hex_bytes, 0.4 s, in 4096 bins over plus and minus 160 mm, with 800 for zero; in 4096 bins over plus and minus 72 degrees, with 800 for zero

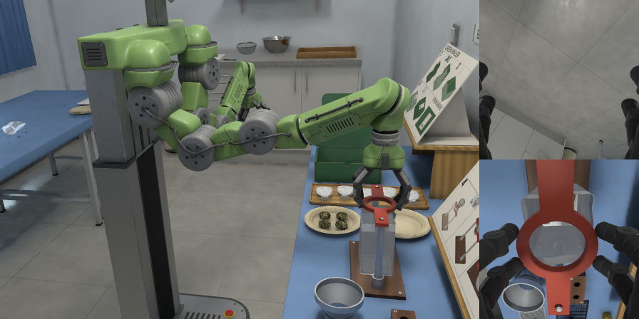R 315 507 973, -1 100 -1, 98 1 -21, 69, tips 19 -44 147, 18 41 146, -18 42 147, -18 -45 147. L 42 572 1910, 16 94 30, -92 25 -30, 126, tips 18 74 147, 18 -74 147, -18 -74 147, -18 74 147. Base. Camera 706, -2 37 93, 100 5 0

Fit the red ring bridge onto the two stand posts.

7F38007288008008004DD7F47B180180087F8018008848008007BF801800800800800800800000800800800800800800800800800800800800800800800
